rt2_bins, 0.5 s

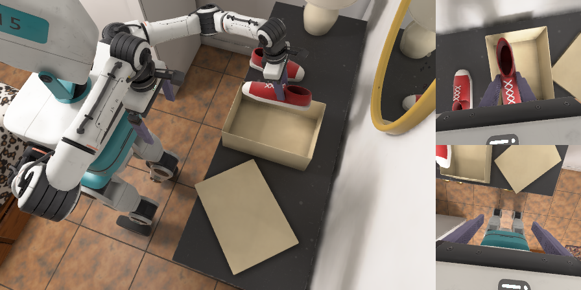R 304 15 410, 0 0 -100, 0 -100 0, 128. L 583 325 234, 26 1 -97, 0 -100 -1, 39. Camera 625 -309 1133, -18 38 -91, 94 35 -5

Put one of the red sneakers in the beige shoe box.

0 128 128 128 128 128 128 0 140 58 126 128 128 128 195
